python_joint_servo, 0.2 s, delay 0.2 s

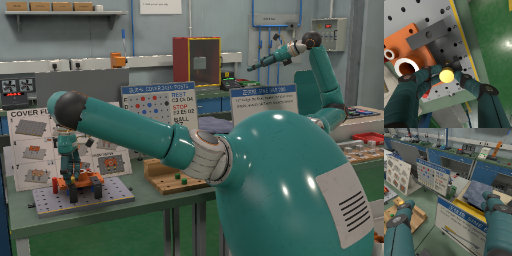R joints 31 89 70 113 96 -96 102, 405 -424 403, 88 21 -42, 28 -96 11, 126, tips 0 -75 146, 12 74 147, -12 74 147. L joints 141 83 -115 89 -66 79 161, 549 352 91, 2 -2 -100, -69 72 -2, 23, tips 0 20 145, 12 -19 146, -12 -21 147. Torso joints 378. Base. Camera -642 956 547, 70 -67 -23, -70 -72 -1
right.servo_j([0.548, 1.551, 1.223, 1.974, 1.670, -1.684, 1.788])
right.gripper.move(0.126)
right.move_thumb(0.000, -0.075, 0.146)
right.move_index(0.012, 0.074, 0.147)
right.move_middle(-0.012, 0.074, 0.147)
left.servo_j([2.461, 1.448, -2.010, 1.560, -1.152, 1.387, 2.816])
left.gripper.move(0.023)
left.move_thumb(0.000, 0.020, 0.145)
left.move_index(0.012, -0.019, 0.146)
left.move_middle(-0.012, -0.021, 0.147)
torso.move(0.378)
base.move(0.000, 0.000, 0.000)

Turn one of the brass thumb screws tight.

right.servo_j([0.548, 1.552, 1.222, 1.974, 1.669, -1.683, 1.788])
left.servo_j([2.388, 1.450, -1.915, 1.533, -1.167, 1.428, 2.145])
left.gripper.move(0.006)
left.move_thumb(0.000, 0.010, 0.142)
left.move_index(0.012, -0.013, 0.144)
left.move_middle(-0.012, -0.012, 0.143)
